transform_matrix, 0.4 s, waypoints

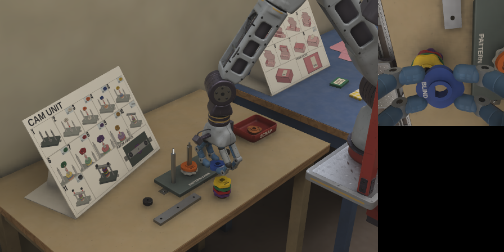R 575 376 866, -1 0 -100, 100 -5 -1, 28, tips 18 -23 130, 18 21 130, -18 22 130, -18 -23 130. Base. Camera -291 1374 1746, 61 -62 -49, -71 -70 1
matrix: 0.045 0.999 -0.006 0.575 0.999 -0.045 0.001 0.376 0.001 -0.006 -1.000 0.866; gripper: 0.028; thumb: 0.018 -0.023 0.130; index: 0.018 0.021 0.130; middle: -0.018 0.022 0.130; ring: -0.018 -0.023 0.130
base: 0.000 0.000 0.000

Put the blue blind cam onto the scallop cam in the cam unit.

matrix: 0.001 1.000 -0.003 0.685 1.000 -0.001 -0.003 0.376 -0.003 -0.003 -1.000 0.907; gripper: 0.013; thumb: 0.018 -0.021 0.128; index: 0.018 0.015 0.128; middle: -0.018 0.017 0.128; ring: -0.018 -0.014 0.127
